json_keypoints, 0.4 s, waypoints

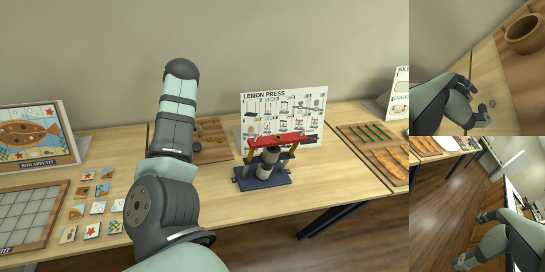R 444 -220 1182, 0 0 -100, 91 -42 0, 81, tips 13 -8 103, 20 86 105, 5 88 106, -9 34 55. L 123 638 884, -1 2 -100, 26 -97 -3, 15, tips 14 -20 90, 14 -59 91, 5 -36 63, -8 -34 56. Base. Head 65 46. Camera 86 74 1552, 29 63 -72, 91 -42 0
{"right": {"points": [443.7, -219.9, 1302.3, 398.1, -198.8, 1182.3, 489.3, -241.4, 1182.4], "thumb": [12.9, -8.4, 103.5], "index": [20.1, 85.8, 105.4], "middle": [5.0, 87.9, 105.5], "ring": [-8.5, 33.6, 55.1]}, "left": {"points": [124.3, 634.8, 1004.2, 127.6, 621.0, 883.8, 118.7, 654.6, 884.7], "thumb": [13.6, -20.3, 90.1], "index": [14.1, -59.1, 91.3], "middle": [5.5, -36.2, 62.6], "ring": [-8.3, -34.0, 55.7]}, "base": [0.0, 0.0, 0.000], "head": [1.137, 0.809]}

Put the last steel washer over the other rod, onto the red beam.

{"right": {"points": [444.1, -219.9, 1302.2, 398.9, -198.3, 1182.1, 489.7, -241.7, 1182.3], "thumb": [12.8, -8.4, 103.5], "index": [20.1, 87.5, 105.5], "middle": [4.9, 88.0, 105.5], "ring": [-8.5, 33.4, 55.0]}, "left": {"points": [125.0, 630.4, 966.6, 126.7, 620.6, 845.7, 117.8, 654.2, 847.9], "thumb": [13.7, -19.9, 90.6], "index": [14.0, -58.2, 91.4], "middle": [4.7, -36.2, 62.2], "ring": [-8.3, -34.0, 56.0]}, "base": [0.4, 0.0, 0.000]}
